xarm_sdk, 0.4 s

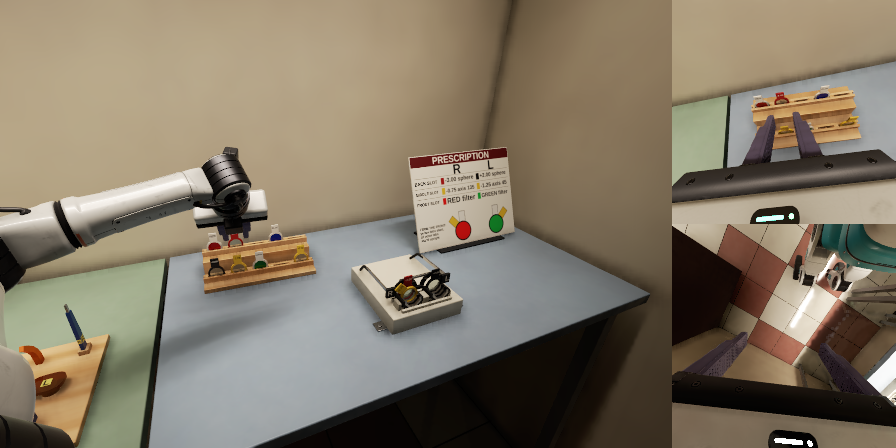R 345 -273 318, 0 0 -100, 0 100 0, 128. L 430 699 139, 31 64 -71, 90 -44 0, 32. Base. Head 46 26. Camera 134 66 477, 63 65 -43, 72 -70 0
right.set_servo_cartesian([345.5, -273.1, 318.3, 179.9, 0.1, 179.9])
right.set_gripper_position(850)
left.set_servo_cartesian([430.5, 698.6, 138.9, -179.8, -44.9, 64.0])
left.set_gripper_position(213)
base.move(0.0, 0.0, 0.0)
head.move(45.8, 25.5)

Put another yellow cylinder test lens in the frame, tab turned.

right.set_servo_cartesian([345.7, -273.4, 318.1, 180.0, 0.0, 179.9])
left.set_servo_cartesian([428.3, 704.5, 128.8, -179.8, -44.9, 64.0])
